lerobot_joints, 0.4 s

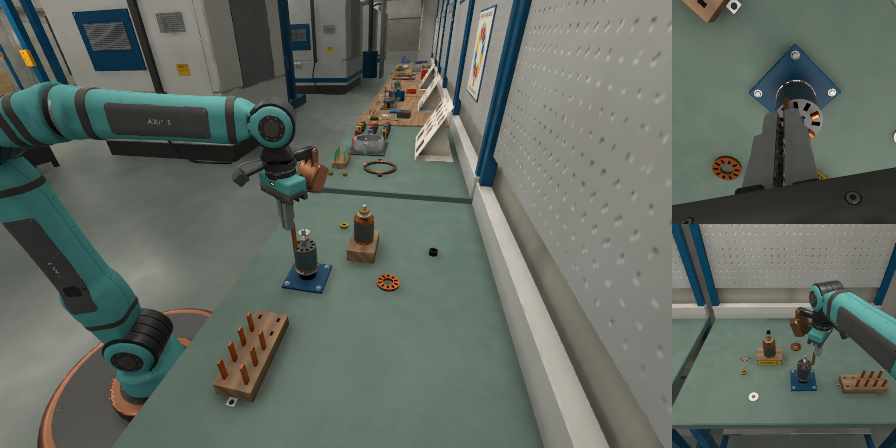R joints -30 -13 109 0 84 -40, 463 226 196, 0 -1 -100, -94 35 -1, 4. Camera 829 -254 555, -38 76 -52, 90 43 -3
{"j1.pos": -29.6, "j2.pos": -13.1, "j3.pos": 108.7, "j4.pos": -0.5, "j5.pos": 84.3, "j6.pos": -39.6, "grip.pos": 3}

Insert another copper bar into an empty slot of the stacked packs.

{"j1.pos": -30.9, "j2.pos": -12.8, "j3.pos": 108.9, "j4.pos": 0.1, "j5.pos": 83.8, "j6.pos": -35.8, "grip.pos": 0}
